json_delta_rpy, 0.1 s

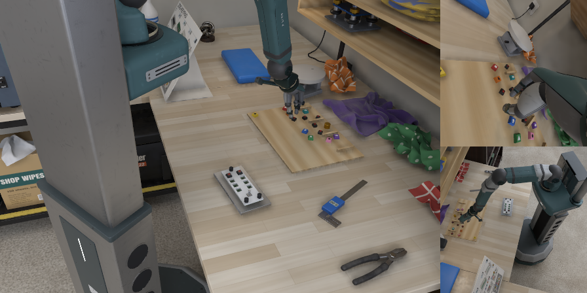R 647 -108 59, -1 -14 -99, 100 -2 -1, 11, tips 15 29 124, 15 66 126, 6 44 74. Base. Camera -430 -616 761, 64 49 -59, 62 -79 2

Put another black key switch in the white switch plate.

{"arm": {"position": {"x": 4.5, "y": 0.3, "z": -1.8}, "rotation": {"roll": -0.2, "pitch": 0.0, "yaw": 0.3}, "grip": 0.12}}
